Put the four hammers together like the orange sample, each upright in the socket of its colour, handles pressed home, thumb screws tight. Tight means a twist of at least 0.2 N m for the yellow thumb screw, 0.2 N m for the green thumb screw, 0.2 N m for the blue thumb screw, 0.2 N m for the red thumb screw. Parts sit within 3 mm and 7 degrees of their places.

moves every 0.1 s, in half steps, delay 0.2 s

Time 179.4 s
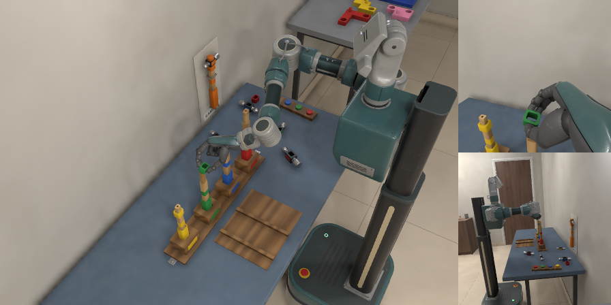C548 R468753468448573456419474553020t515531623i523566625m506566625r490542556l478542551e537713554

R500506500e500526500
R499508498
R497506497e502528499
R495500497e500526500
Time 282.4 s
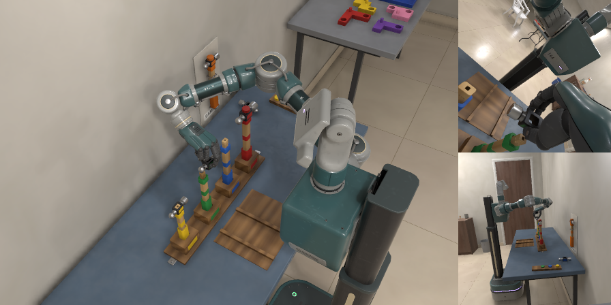C548 R468749470510596472582477448020t516526624i524561625m507561625r490543556l478542551e518698511

R500510500
R501502498
hold
hold
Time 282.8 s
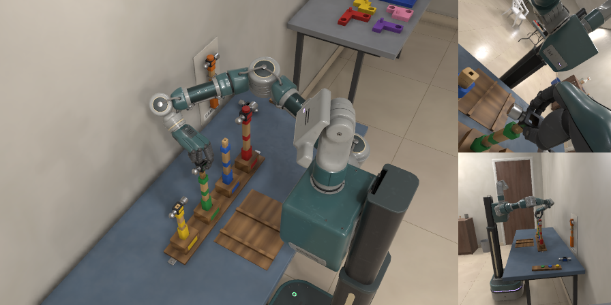C548 R466751470510596472582476448020t516526624i524561625m507561625r490543556l478542551e516700510

hold
Rt502526491i498489496
R501500498
hold
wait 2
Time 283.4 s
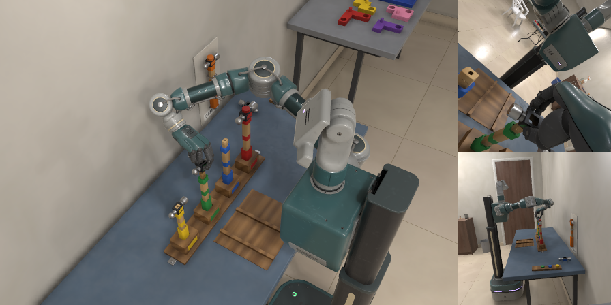C548 R466752470510596472582476448020t516527624i524561625m507562625r490543556l478542551e516700510

R499500498
R498502499
R498504499502498499500
R496504499
R498504499501498498500
